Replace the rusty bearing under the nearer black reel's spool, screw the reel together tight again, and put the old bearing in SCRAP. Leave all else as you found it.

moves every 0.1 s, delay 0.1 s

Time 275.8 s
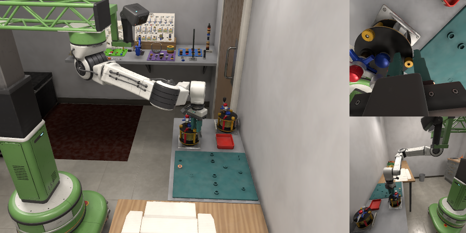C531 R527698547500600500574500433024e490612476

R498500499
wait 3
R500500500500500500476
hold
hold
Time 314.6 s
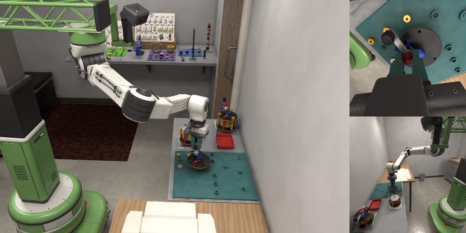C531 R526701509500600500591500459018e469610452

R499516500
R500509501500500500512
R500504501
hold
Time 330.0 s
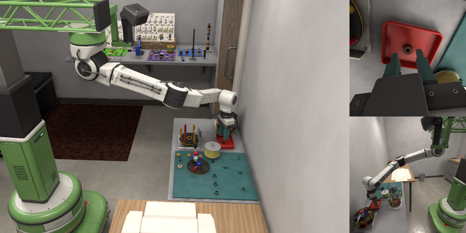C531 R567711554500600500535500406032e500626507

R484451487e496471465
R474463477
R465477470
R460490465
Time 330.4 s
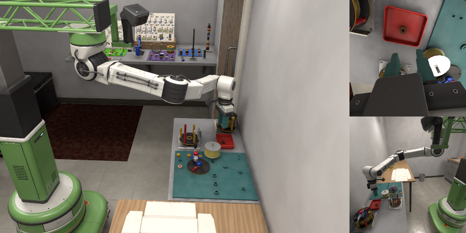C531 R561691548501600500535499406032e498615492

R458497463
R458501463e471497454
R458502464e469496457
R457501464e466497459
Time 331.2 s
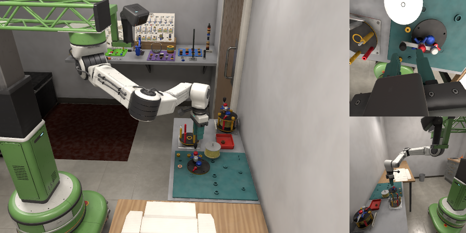C531 R526689518501600500535500406032e471611454

R461514466
R468527472
R476539480
R487545489
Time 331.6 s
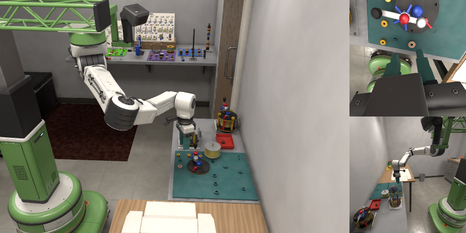C531 R510695504500600500535500406032e454613443

R495543495e496525504
R499531499e501517505
R500517500
R500506500
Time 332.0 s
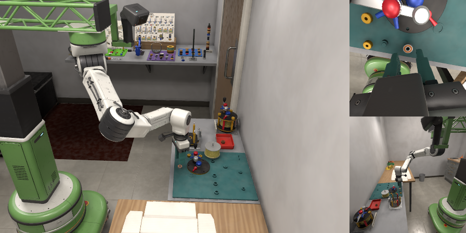C531 R507712501500600500535500406032e451623443

hold
hold
R500506500
R500512500
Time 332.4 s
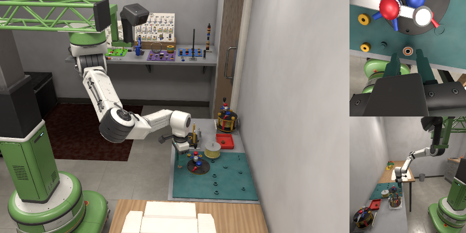C531 R507714501500600500535500406032e451625444

R500514500
R500512500
R500509501
R500506501
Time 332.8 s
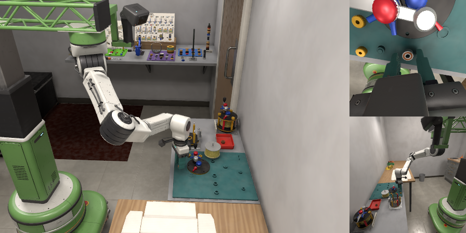C531 R507719501500600500535500406032e451628445

hold
hold
hold
R500500500500500500468
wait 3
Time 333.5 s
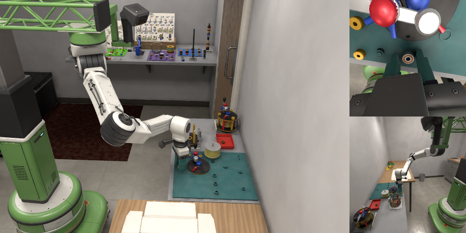C531 R507721501500600500535500406032e451629445

hold
hold
hold
hold
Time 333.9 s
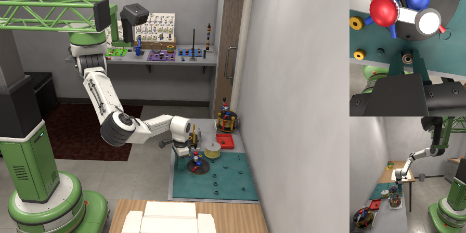C531 R507721501500600500535500406020e451629445

R500494500
R500483500
R500468500e500478493
R500454499e500469491
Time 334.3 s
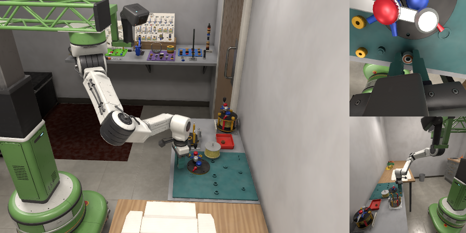C531 R507718501500600500535500406020e451628445

R500446502e501465492
R502444508e506464496
R505452521
R509467537
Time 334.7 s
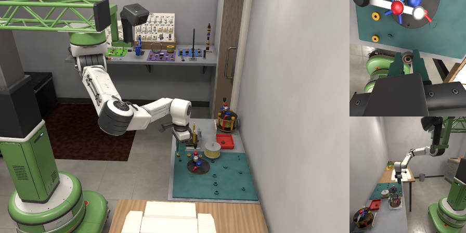C531 R507696503500600500535500406020e451614442

R512482549
R514493555e544504529
R514499556e545507535
R514500556e542508537
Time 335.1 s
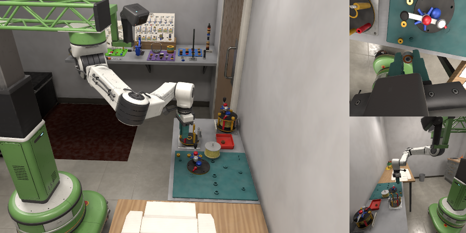C531 R512687521500600500535500406020e467611450

R514501556e539509540
R514503556e537510544
R512512550e530513541
R509528540e521519535
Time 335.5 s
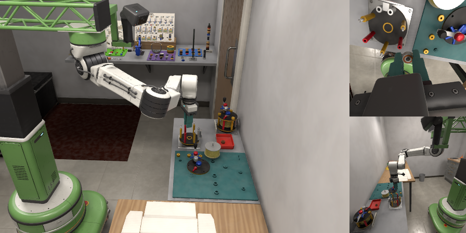C531 R518688545500600499535500406020e484615468

R506541526
R503546511
R501542501
R500534499
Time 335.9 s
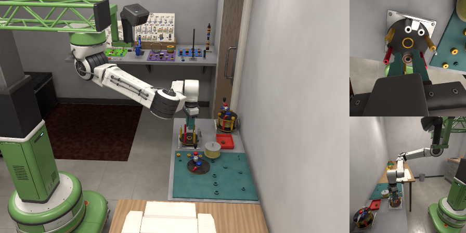C531 R521703557499600499535500406020e490625480

R500523499
R499514499e499505502
R499507500
R500502500
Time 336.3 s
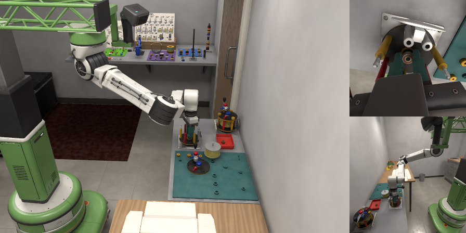C531 R521714557500600500535500406020e488631481

hold
hold
hold
R500503500
R500505500
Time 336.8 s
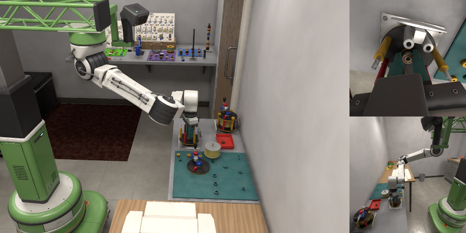C531 R521714557500600500535500406020e488631481

R500504500
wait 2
R500504500
R500507500
R500511499
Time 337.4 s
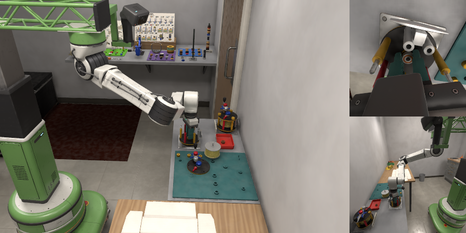C531 R521716557500600500535500406020e488632481

R499514499
R499514499
R499513499
R499507499
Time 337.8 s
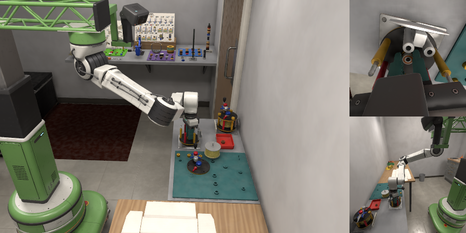C531 R521717557500600500535500406020e488633481

R499502499
hold
R499501499
hold
hold
R499500500
R499499500
R499498499
hold
hold
R499498499500500500512
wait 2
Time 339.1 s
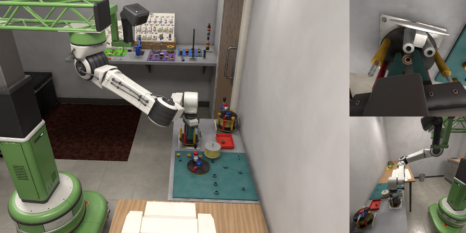C531 R521717557500600500535500406020e488633481

hold
hold
hold
hold
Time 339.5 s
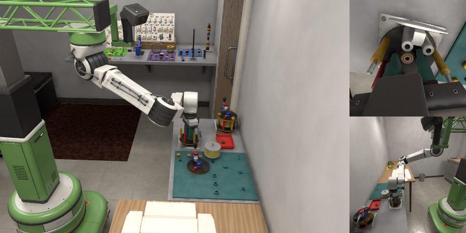C531 R521716556500600500535500406032e488633481

hold
R500491500
R500475500e505483497
R500459500
R500451500
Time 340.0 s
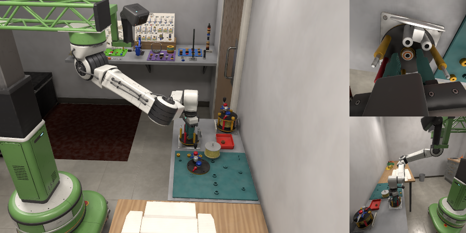C531 R521712556500600500535500406032e488630480

R503452496
R510458489e502472492
R518470479
R526484471
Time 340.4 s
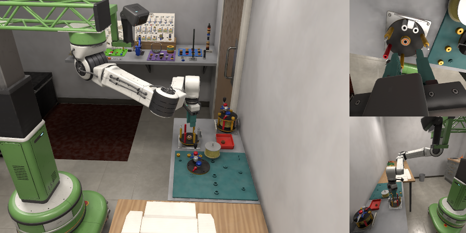C531 R523692554500600500535500406032e489618476

R530494466500500501488
R532499465
R531502465
R531504464e496498494
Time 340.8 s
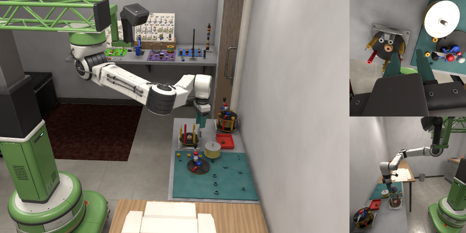C531 R535688541499600500535500406032e487614471

R527509469e498499497
R521517476
R514519484
R508514490
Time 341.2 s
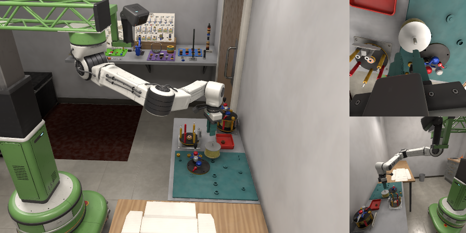C531 R545691529499600500535501406020e486615470

R504507496
hold
R500500500
hold
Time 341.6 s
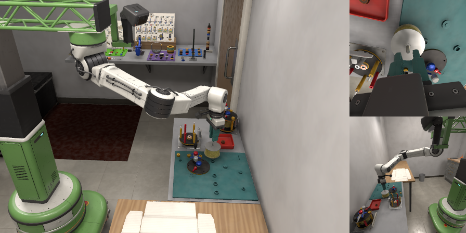C531 R548696525500600500535500406020e485617470

hold
R500507500
R500515500
R500521500
R500520500
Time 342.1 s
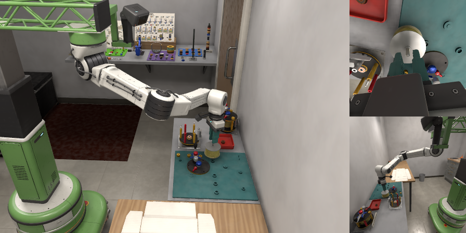C531 R548700525499600500535500406020e485619471

R500515501e500506503
R500509500
hold
hold
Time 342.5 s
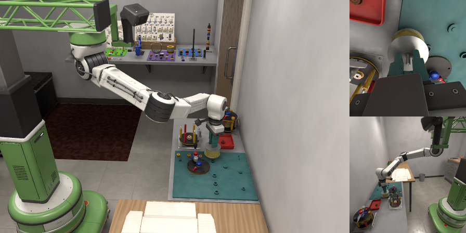C531 R548706525499600500535500406020e486623472

R500499500500500499480
hold
hold
hold
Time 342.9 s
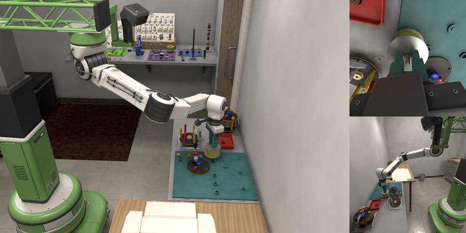C531 R548706525500600500535500406014e485623472

hold
hold
R500498500
R500490500
R500479500
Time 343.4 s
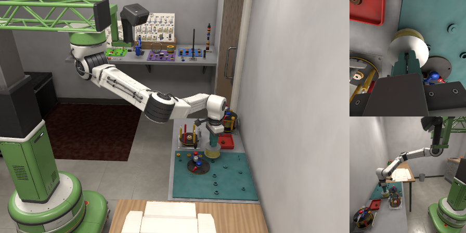C531 R548706525500600500535500406007e485623472

R500464500
R499453500e501473493
R498448502e502467494
R494450506
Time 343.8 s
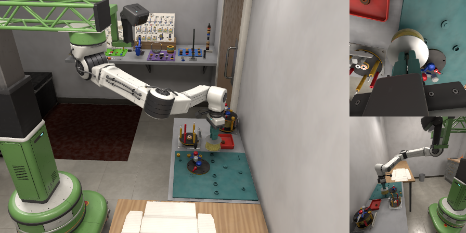C531 R548693525501600500535500406007e485616469

R485461517
R476472527
R469487535
R467496538e506499508
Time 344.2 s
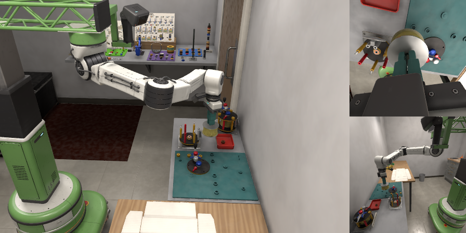C531 R542676532501600500535500406007e485606468

R466502539e508500511
R466504538e509502513
R468510536
R472515531
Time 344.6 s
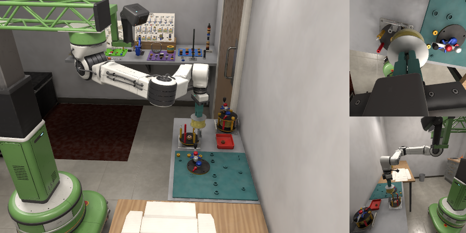C531 R528676548501600500535500406007e489606472

R483511519
R493504507
hold
hold
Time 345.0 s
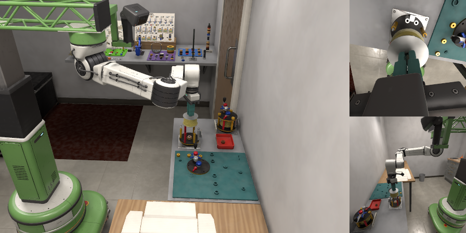C531 R521680557500600500535500406007e491610477

hold
hold
hold
R501499500
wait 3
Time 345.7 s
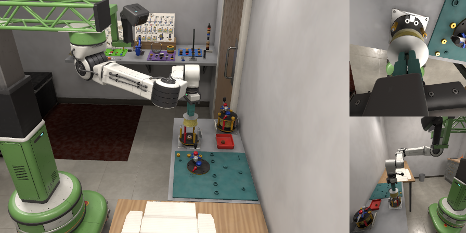C531 R521680557500600500535500406007e491610477

R499509499
R499518499
R499523500
R500524500e500511503
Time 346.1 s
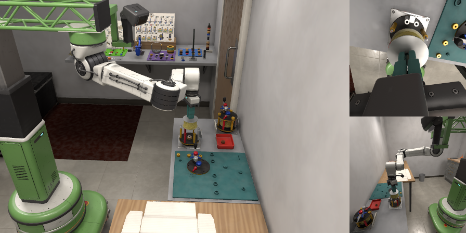C531 R521685556500600500535500406007e491613477

R500528500
R499531500
R499524500
R500514500500500500500
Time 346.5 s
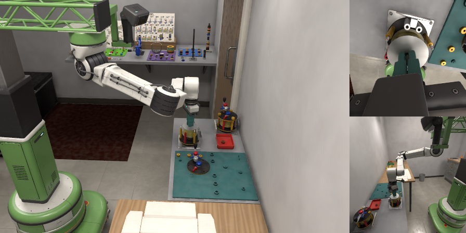C531 R521698556500600500535500406007e490619478

R500507500
R500506500
hold
hold
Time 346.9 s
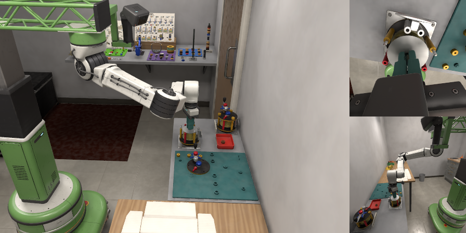C531 R521701557500600500535500406007e490623479

hold
R500501499500500500513
hold
hold
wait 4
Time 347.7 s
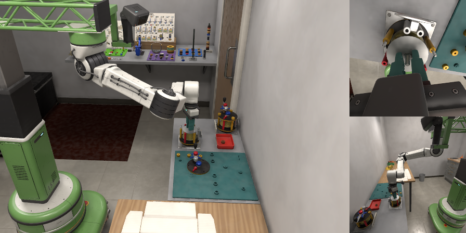C531 R521702556500600500535500406020e490623479

hold
R499490500
R500475500e503483498
R501466494500496500500
R502465484500489500500
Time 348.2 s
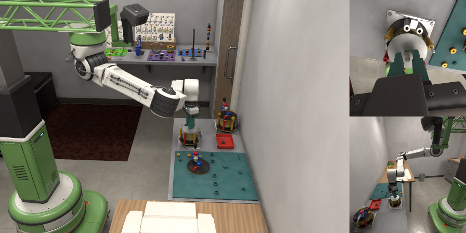C531 R521697556500600500535500406020e490620478

R503472471500485500500
R503484461500483501500
R504494456500482501510e479485470
R504499454500482500500e478487472
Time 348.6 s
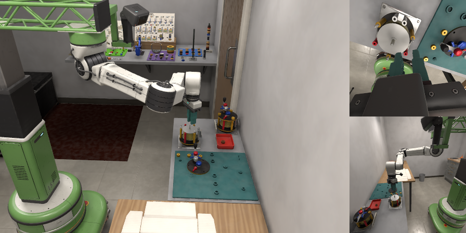C531 R522686545500600500553500415020e486611469

R505500453500482500500
R505501453500483500500
R504505455500483500500
R504512457499482500500e480497482
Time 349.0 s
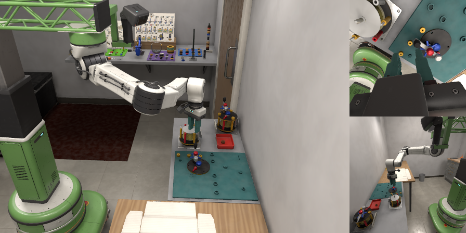C531 R524686526500600500573500431030e476607457

R503520464499483500500e485503488
R502528476500484500500e491511494
R501527488500488500500e496512498
R500519494500492500500
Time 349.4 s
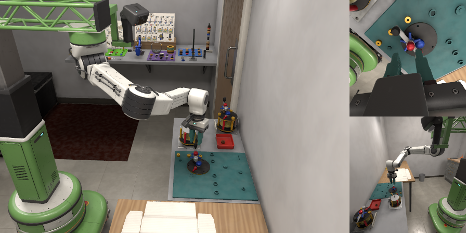C531 R525694511500600500587500451030e469608452

R501508497
hold
hold
hold
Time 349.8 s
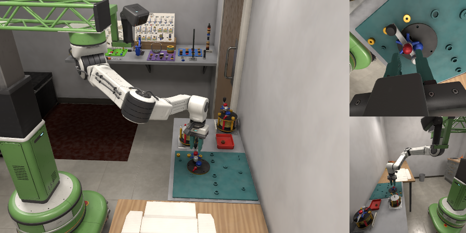C531 R526699509500600500591500458030e469611452

hold
hold
R499500501
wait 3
R500507500
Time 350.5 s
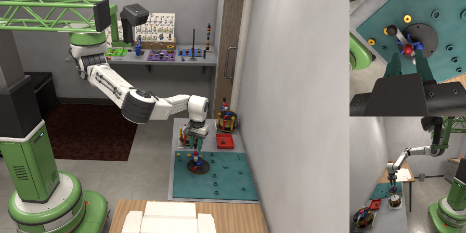C531 R525699509500600500591500458030e469611452

R500515501
R500518501500499500500
R501516500
R500512500
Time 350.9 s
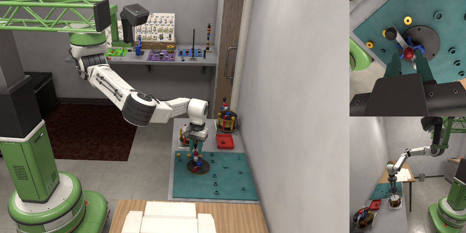C531 R525704510499600500591501458030e469615453

R500508500
hold
R500501500
hold
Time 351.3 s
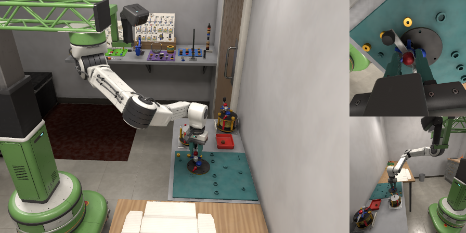C531 R526708510500600500591500458030e469617453

R500500500500500500470
hold
hold
hold
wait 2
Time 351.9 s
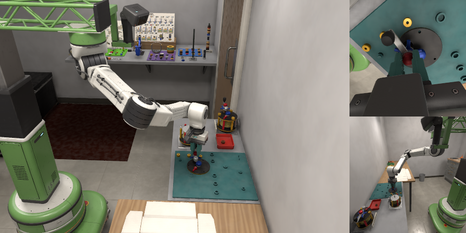C531 R526708510500600500591500458019e469617453

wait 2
R499494500
R499483500
R500468500e500477496
R500455500e498469494
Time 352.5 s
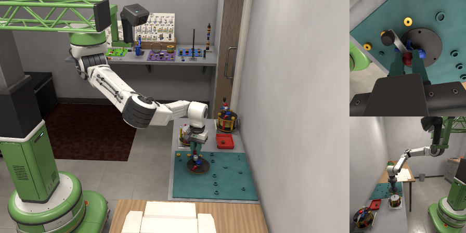C531 R525705510500600500591501458018e469616453

R500447502e498466495
R499446505e499466497
R498452515
R495461529
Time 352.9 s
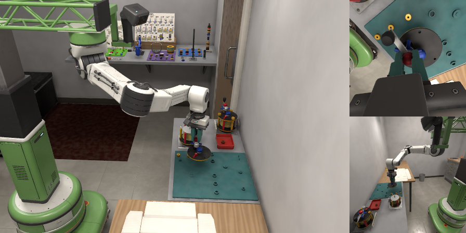C531 R525685510500600500591500458018e468602451

R493475542
R493489550e526495523
R492499553e529499528
R492502553
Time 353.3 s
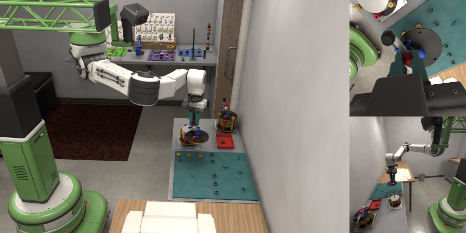C531 R523674526500600500591500458018e475597457

R491502553
R491501553500500499500
R492506551e526509537
R492514548e524511538
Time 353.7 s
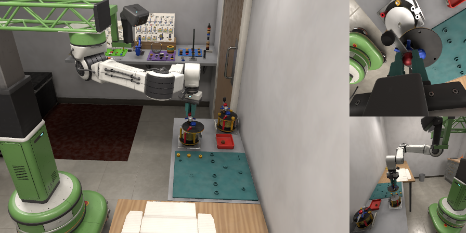C531 R519675549500600500591500458018e488599471

R494515536
R497508517
hold
hold
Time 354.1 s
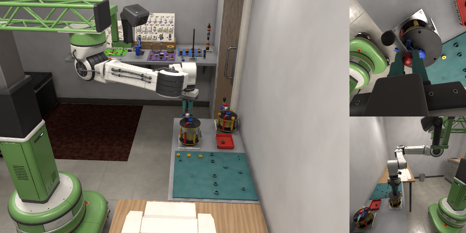C531 R517680564500600500591500458018e495603483

hold
R500501500
R500505500
R500509500
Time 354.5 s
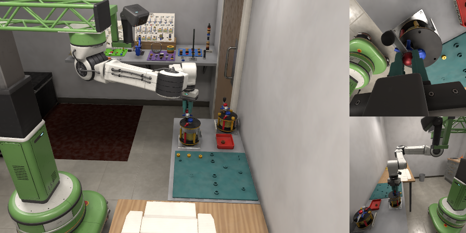C531 R517681564500600500591500458018e495604482

R499511500
R499511500
R500511500
R500509500
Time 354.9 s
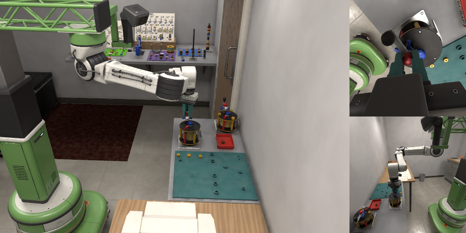C531 R517686564500600500591500458018e495607483

R500506500
R500502500
hold
hold
R500501500500500500512
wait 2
